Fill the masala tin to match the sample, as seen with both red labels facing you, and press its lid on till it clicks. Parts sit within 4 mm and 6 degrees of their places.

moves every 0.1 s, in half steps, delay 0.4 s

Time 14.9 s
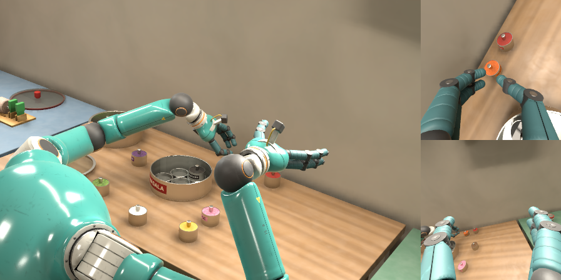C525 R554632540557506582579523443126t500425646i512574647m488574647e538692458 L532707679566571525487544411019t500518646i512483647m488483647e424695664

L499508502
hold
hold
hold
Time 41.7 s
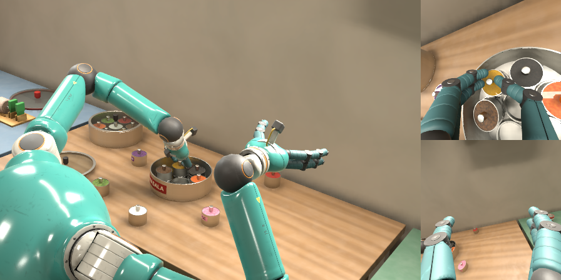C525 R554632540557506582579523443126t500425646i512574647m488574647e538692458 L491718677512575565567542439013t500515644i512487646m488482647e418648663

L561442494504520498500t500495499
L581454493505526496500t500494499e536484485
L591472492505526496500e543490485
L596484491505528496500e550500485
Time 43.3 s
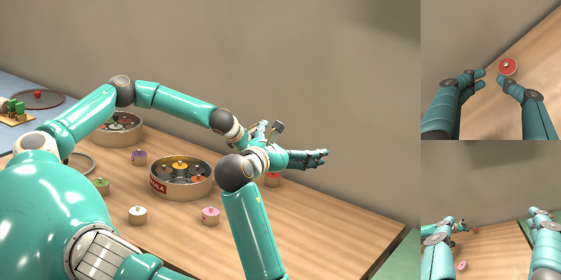C525 R554632540557506582579523443126t500425646i512574647m488574647e538692458 L556708671556566549522546414019t500518646i512483647m488483646e452655649

hold
L498504499
hold
L499502502
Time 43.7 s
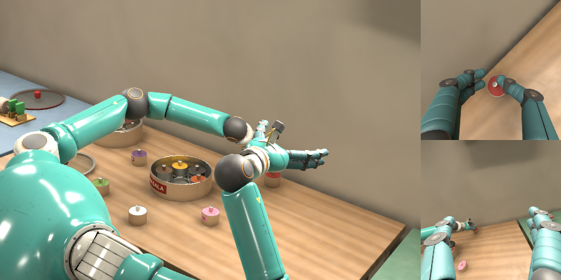C525 R554632540557507582579523443126t500425646i512574647m488574647e538692458 L565712670560565547517547413019t500518646i512483647m488483646e457659646

hold
hold
L501510503
L501520503
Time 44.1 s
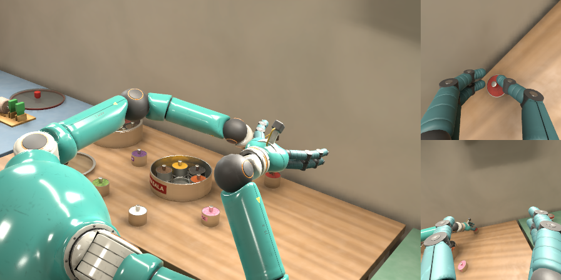C525 R554632540557506582579523443126t500425646i512574647m488574647e538692458 L565713670560565547517547413019t500518646i512483647m488483646e457659646

L501526503
L501524503t500495500i500504500m500503500
L500518500i500505500m500504500
L500512500t500494500
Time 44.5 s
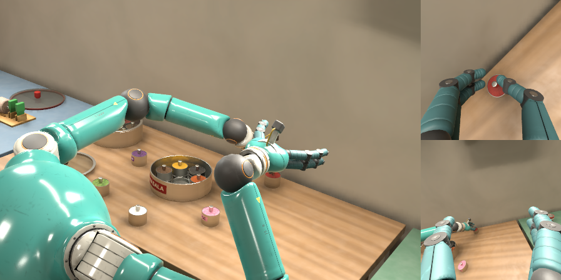C525 R554632540557506582579523443126t500425646i512574647m488574647e538692458 L565714670560565547517547413019t500518646i512483647m488483646e457660646

L500508500t500494500i500505500m500504500
Lt500494500i500505500m500504500
L500502500t500499500i500505500m500501500
Li500505500m500499500
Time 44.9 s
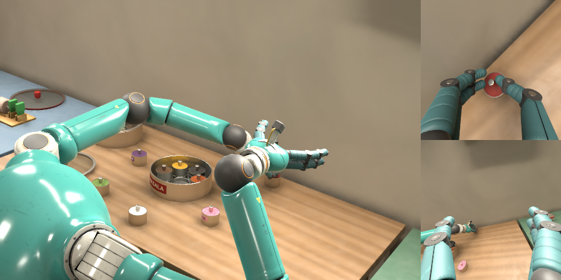C525 R554632540557506582579523443126t500425646i512574647m488574647e538692458 L565719671560565547517547413013t500515646i512485647m488485646e457662646

Lt500498499i500503500m500501500
Lt500494498i500502499m500504499
Lt500490497i500503498m500508498
L500496500t500489496i500505497m500510497
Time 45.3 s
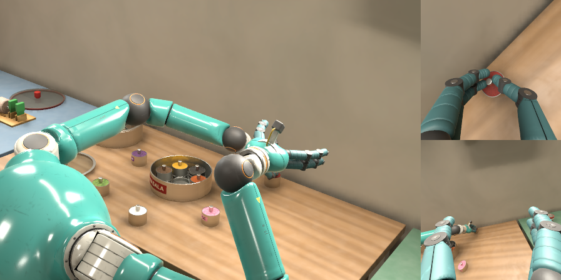C525 R554632540557506582579523443126t500425646i512574647m488574647e538692458 L565720670560565547517547413005t500511646i512491647m488486647e457663646

L497492501t500491496m500510496
L491478499m500512495
L483464496500496500500i500503499
L462452490500486500500e478454508
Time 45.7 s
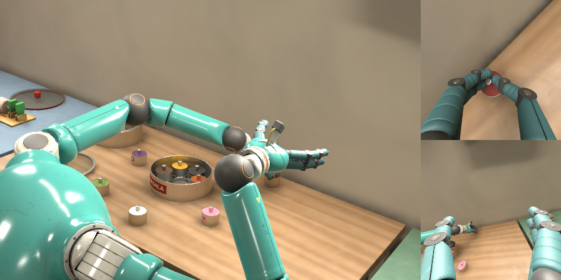C525 R554632540557506582579523443126t500425646i512574647m488574647e538692458 L565720670560565547517547413002t500509645i512495646m488486647e457663646

L441448484499476502500
L426452481499470502500
L418458480500466500500
L415466481500466500500
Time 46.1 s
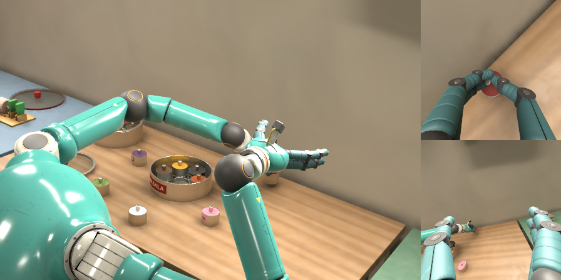C525 R554632540557506582579523443126t500425646i512574647m488574647e538692458 L563716670559565548518547413000t500508645i512497644m488486647e455660647

L413470480499466502500
L411474479499464502500
L410478478500464500500
L410482478499466502500e479472499
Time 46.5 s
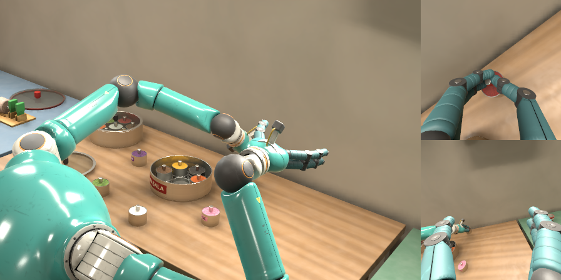C525 R554632540557506582579523443126t500425646i512574647m488574647e538692458 L548705667548565559536546419000t500508645i512498644m488486647e448649649

L410484480499466502500e479472499
L409486479499466502500
L409490479499464502500
L409496479499464502500
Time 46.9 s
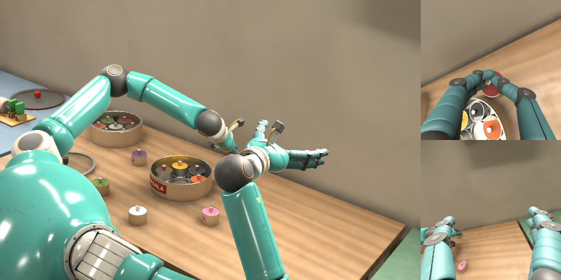C525 R554632540557506582579523443126t500425646i512574647m488574647e538692458 L526698662530565570558546433000t500508645i512498644m488486647e441641651

L408498481499464502500e481478497
L408502481499466502500e480468490
L410510480500466500500e483466486
L430522483500476500500e490482494
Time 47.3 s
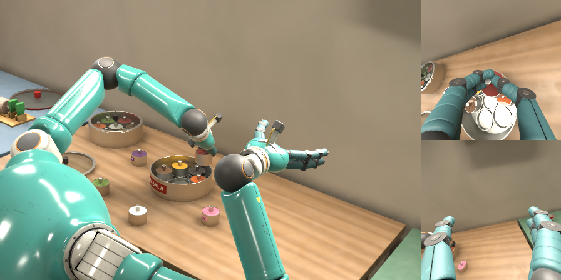C525 R554632540557506582579523443126t500425646i512574647m488574647e538692458 L508696658514565575571546447000t500508645i512498644m488486647e437638651

L453530489499486502500e496500502
L476524497
L493514500
L500506500
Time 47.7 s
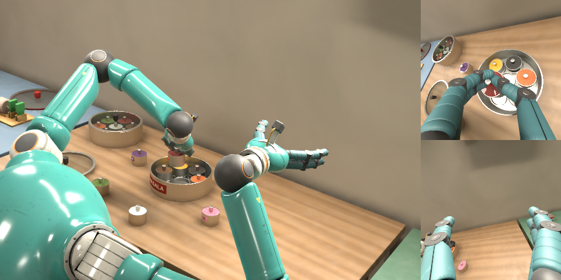C525 R554632540557506582579523443126t500425646i512574647m488574647e538692458 L487696654495565576582546466000t500508645i512498644m488486647e432633650

L501504498
hold
hold
hold
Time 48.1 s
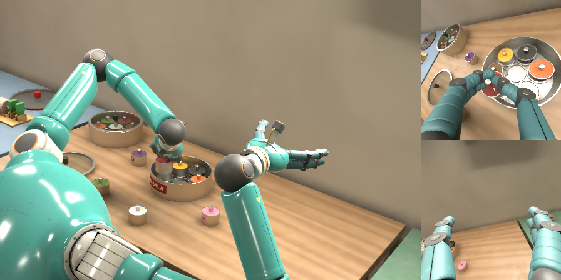C525 R554632540557506582579523443126t500425646i512574647m488574647e538692458 L481701653490565575584546471000t500508645i512498644m488486647e432633651

L503508499
L504520498
L503536499
L502550501
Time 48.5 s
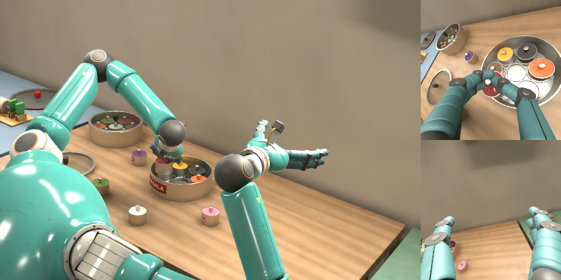C525 R554632540557506582579523443126t500425646i512574647m488574647e538692458 L481701652490565575584546471000t500508645i512498644m488486647e432633651

L502552501
L501544498
L500532500
L500522500
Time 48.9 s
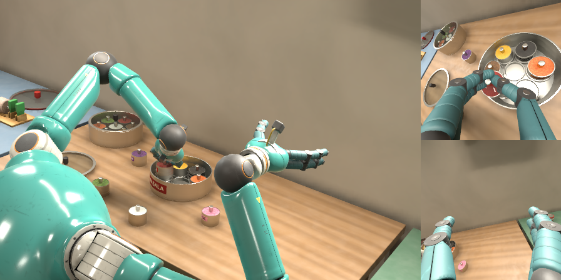C525 R554632540557506582579523443126t500425646i512574647m488574647e538692458 L481707652490565575584546471000t500508645i512498644m488486647e436637651

L500514500
L500508500t500494498i500501500m500509497
L500504500t500498499m500503499
L500502500t500501500i500499500m500499500
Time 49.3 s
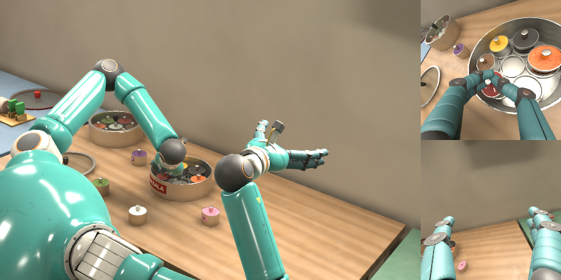C525 R554632540557506582579523443126t500425646i512574647m488574647e538692458 L481716652490565575584546471000t500508645i512498644m488486647e438640652

L498502499t500502500i500498500m500498500
Lt500503500i500496500m500497500
L500502500t500504500i500495500m500496500
Lt500509500i500490501m500494500
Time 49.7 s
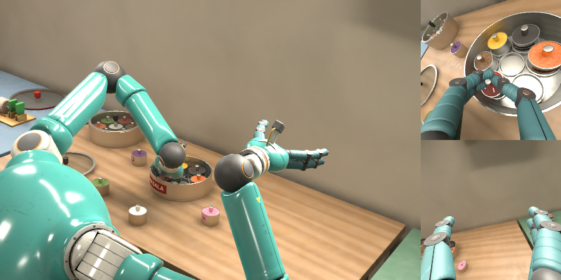C525 R554632540557506582579523443126t500425646i512574647m488574647e538692458 L482718652490565575584546471000t500508646i512498645m488486647e439642652

Lt500510500i500490502m500498500
Lt500511501i500491502m500502500
L500500500t500510501
L500494500t500510502
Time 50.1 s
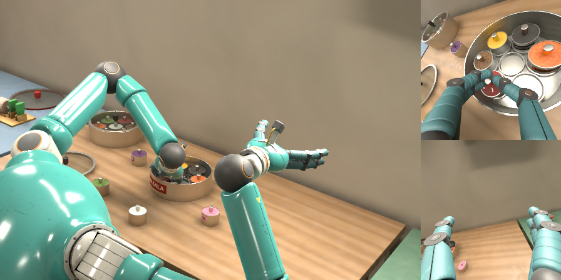C525 R554632540557506582579523443126t500425646i512574647m488574647e538692458 L481718652490565575584546471006t500511645i512494644m488482647e439642652

L497486501500498500500t500509502e495488497
L482466498496492500500i500499500e477476499
L467446496491484496500t500499500
L451450495486476496500t500495500
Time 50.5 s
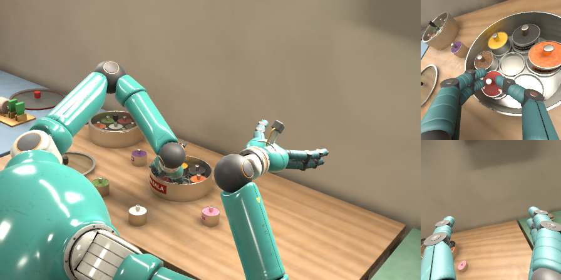C525 R554632540557506582579523443126t500425646i512574647m488574647e538692458 L481718652490565575584546471017t500517644i512484646m488482647e439642652

L439464494483472496500t500494500
L433478493482470495500
L432484492483468494500
L429492492482468495500
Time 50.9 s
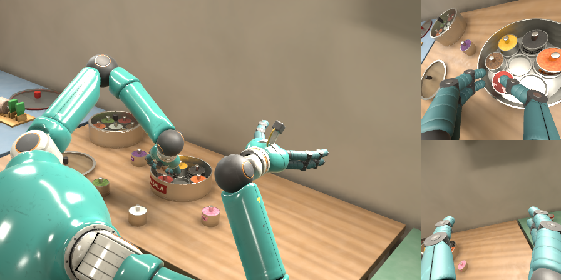C525 R554632540557506582579523443126t500425646i512574647m488574647e538692458 L476709652485569571587543476023t500523646i512483646m488483647e434637652

L429498492482470495500e424506518
L427502491482470495500e422510514
L429508492482468495500e420516513
L431514493482468495500
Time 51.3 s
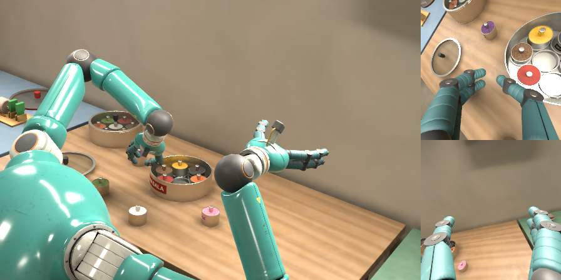C525 R554632540557506582579523443126t500425646i512574647m488574647e538692458 L461705650473578556592537492018t500518646i512483646m488483647e419636657

L433518493483472494500
L442526494488480497500
L458530495494488498500
L479524496497494501500
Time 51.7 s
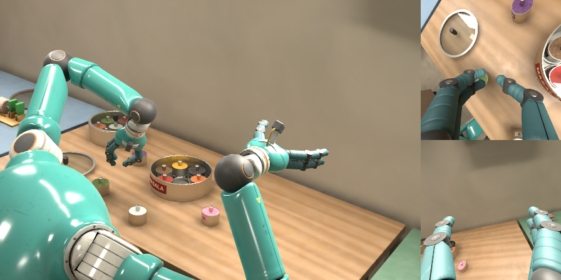C525 R554632540557506582579523443126t500425646i512574647m488574647e538692458 L445706648466586537594533509018t500518646i512483646m488483647e402639660

L494514498
hold
L502504501
hold
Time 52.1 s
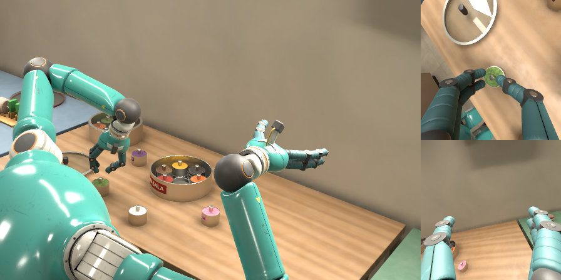C525 R554632540557506582579523443126t500425646i512574647m488574647e538692458 L433712646464590525593532519018t500518646i512483646m488483647e387646662

hold
hold
L498508503
L497516505
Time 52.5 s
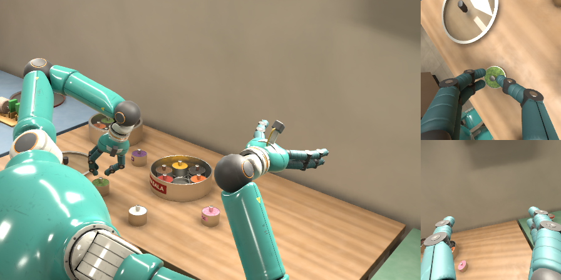C525 R554632540557506582579523443126t500425646i512574647m488574647e538692458 L433713646464590525593532519018t500518646i512483646m488483647e387646662

L498522503
L499524502t500495500i500504500m500505500
L499518502i500505500m500506500
L500510500t500495500m500506499
L500506500t500495500i500505500m500507499
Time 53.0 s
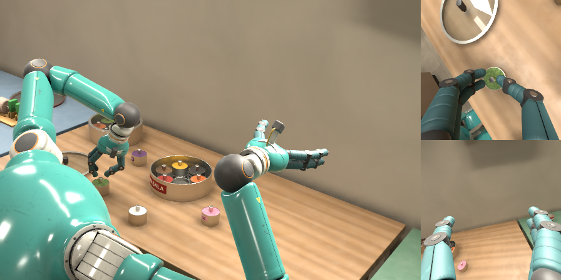C525 R554632540557506582579523443126t500425646i512574647m488574647e538692458 L433715647464590525593532519018t500518646i512483646m488483647e387647662

L500504500t500495500i500505500m500502499
Lt500501500i500505500
L498504499i500505500
Lt500499500i500502500
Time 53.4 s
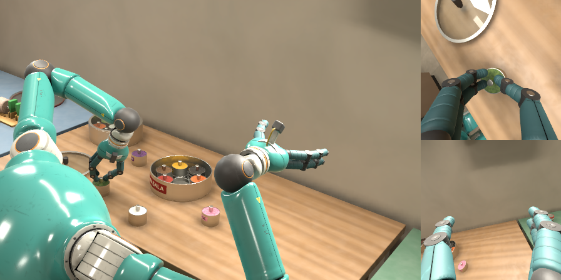C525 R554632540557506582579523443126t500425646i512574647m488574647e538692458 L433719647464590525593532519009t500513645i512487647m488487647e388647662

Lt500495499i500502499m500504499
Lt500491498i500503498m500507498
L498500499t500490496i500505497m500509497
L500494500m500510496
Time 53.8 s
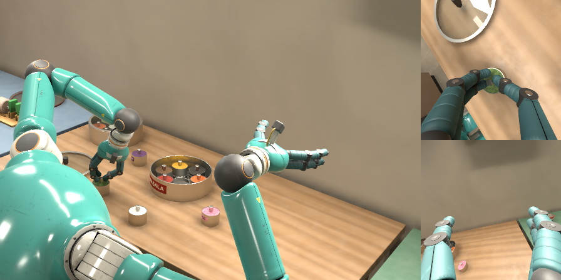C525 R554632540557506582579523443126t500425646i512574647m488574647e538692458 L433719647464590525593532519004t500511645i512493647m488487647e388647662

L504480500t500493497
L516464501500502500500t500497499i500499501m500508497
L540448500500508500500i500498501
L567438500500514500500e555460492
L585442500500516500500t500494498i500500499m500509497e574456488
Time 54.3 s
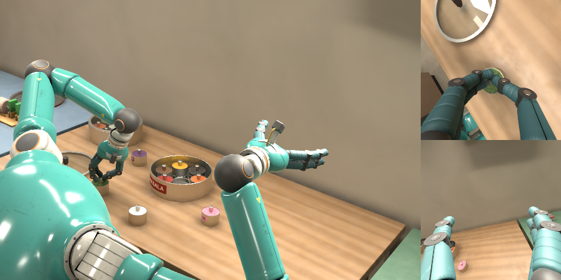C525 R554632540557506582579523443126t500425646i512574647m488574647e538692458 L433718647464590525593532519000t500508645i512497644m488486647e388647662

L594454501500516500500t500493497i500501500e584460485
L600466503500518500500t500492496i500502499m500510496
L604472500501518498500t500492496i500502499m500511496
L604478500501518498500t500492496i500502499
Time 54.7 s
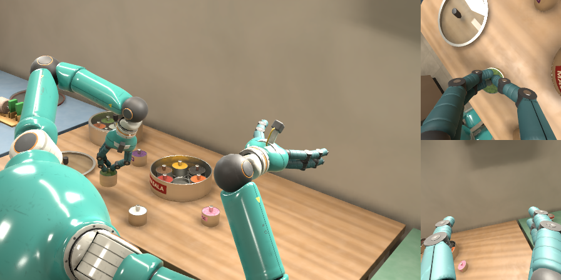C525 R554632540557506582579522443126t500425646i512574647m488574647e538692458 L441708647465590527594532514001t500509646i512496645m488487647e394642661

L606484502501518498500
L608492503500518500500e587492468
L603498502500516500500
L583508501501512498500
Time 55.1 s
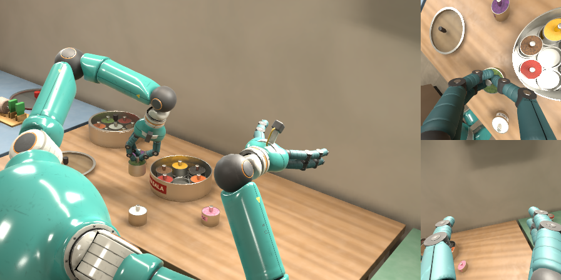C525 R554632540557506582579522443126t500425646i512574647m488574647e538692458 L463700647469590531595532501000t500509645i512497644m488487647e413635658

L555518500501508498500
L526518500
L509512501
L499506502501500498500
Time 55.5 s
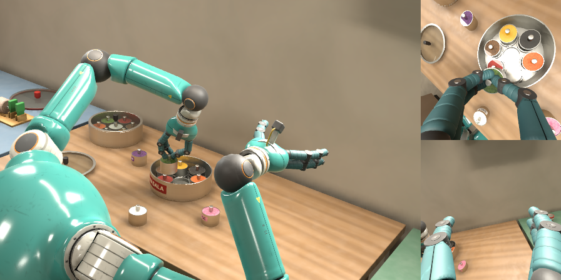C525 R554632540557507582579523443126t500425646i512574647m488574647e538692458 L487698647473590535594533489000t500508645i512498644m488487647e432634651

L497504501
hold
L500500500
hold
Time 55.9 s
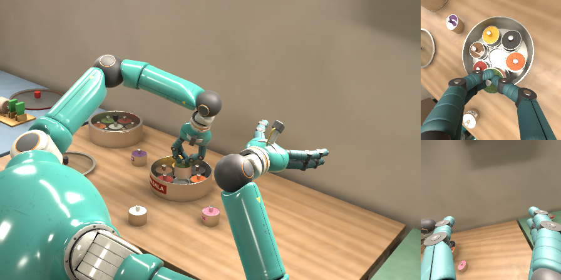C525 R554632540557506582579522443126t500425646i512574647m488574647e538692458 L495701647474590536594532486000t500508645i512498644m488487647e439636649

hold
L500508500
L500520500
L502536501
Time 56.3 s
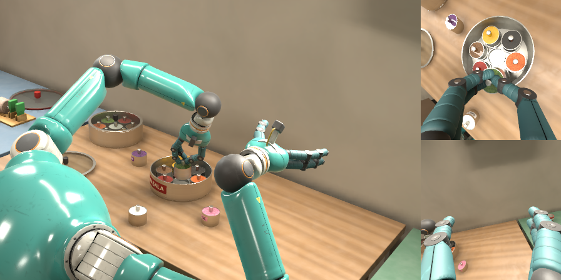C525 R554632540557506582579523443126t500425646i512574647m488574647e538692458 L495702647475590536594532486000t500508645i512498644m488487647e439636649

L502548501
L500548500
L500542500
L500532500
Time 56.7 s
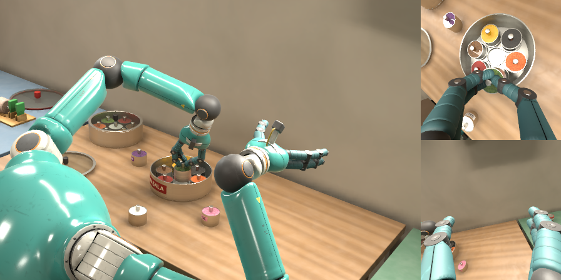C525 R554632540557506582579523443126t500425646i512574647m488574647e538692458 L495706647475590536594532486000t500508645i512498644m488487647e440638650

L500522500
L501514498e504500498
L500508500t500494498m500509497
L500504500t500498499m500503499
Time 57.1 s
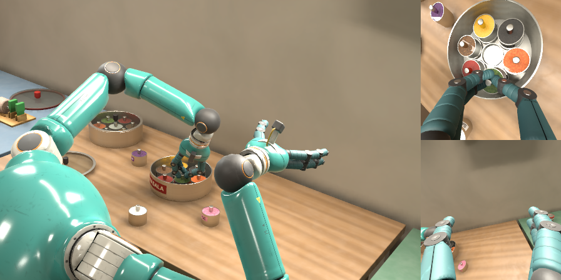C525 R554632540557506582579523443126t500425646i512574647m488574647e538692458 L495716648475590536594532486000t500508645i512498644m488487647e441642651

Lt500501500i500499500m500499500
Lt500502500i500497500m500498500
L500500500t500503500i500496501m500497500
Lt500504499i500495500m500496499
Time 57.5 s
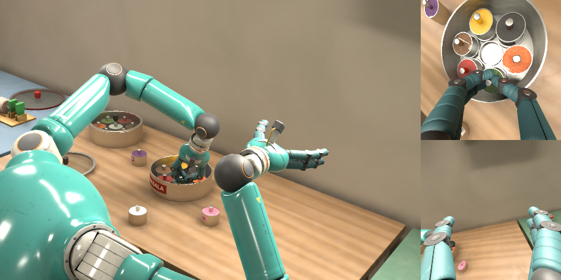C525 R554632540557506582579523443126t500425646i512574647m488574647e538692458 L495718648475590536594532486000t500509645i512498644m488486647e442642651

Lt500507499i500490501m500495499
Lt500506500i500490502m500499499
hold
Lt500503501i500495502m500502500
